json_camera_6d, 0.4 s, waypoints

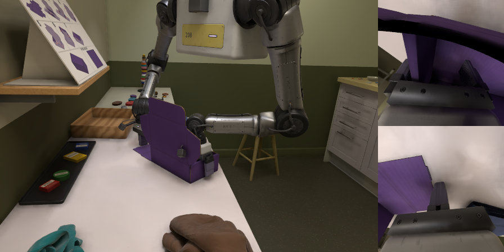R -215 78 1260, -4 94 33, -69 -27 67, 0. L 40 162 1012, 8 97 21, -69 -10 71, 89. Base. Camera 507, 4 -94 -33
{"right": {"position": [-0.215, 0.078, 1.260], "rotation": [-0.722, 0.202, -0.661, -0.690, -0.267, 0.673], "gripper": 0.000}, "left": {"position": [0.040, 0.162, 1.012], "rotation": [-0.716, 0.207, -0.667, -0.693, -0.095, 0.714], "gripper": 0.089}, "base": [0.000, 0.000, 0.000]}

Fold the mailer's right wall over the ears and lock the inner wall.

{"right": {"position": [-0.211, 0.079, 1.256], "rotation": [-0.722, 0.203, -0.661, -0.691, -0.264, 0.673], "gripper": 0.000}, "left": {"position": [0.040, 0.173, 1.015], "rotation": [-0.716, 0.208, -0.667, -0.689, -0.056, 0.722], "gripper": 0.090}, "base": [0.000, 0.000, 0.000]}
